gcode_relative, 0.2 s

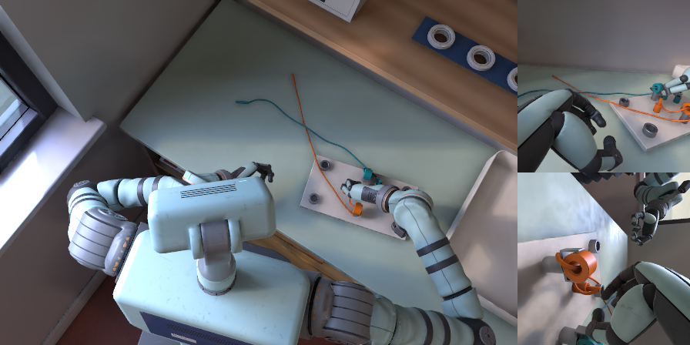R 416 -237 61, 58 13 -80, -16 99 4, 8, tips 14 25 90, 14 55 94, 6 37 62. L 344 -28 77, -9 -78 -62, -99 11 0, 8, tips 15 -25 90, 15 -54 92, 6 -36 62. Base. Camera -49 -103 1342, 32 8 -95, 27 -96 1

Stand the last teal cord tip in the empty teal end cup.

T1 G91 G1 X-0.4 Y0.1 Z0.2 A0.0 B0.0 C0.0 S8.1
T1 M100 (index) -0.1 -0.2 -1.0
T2 G91 G1 X-0.4 Y0.3 Z0.1
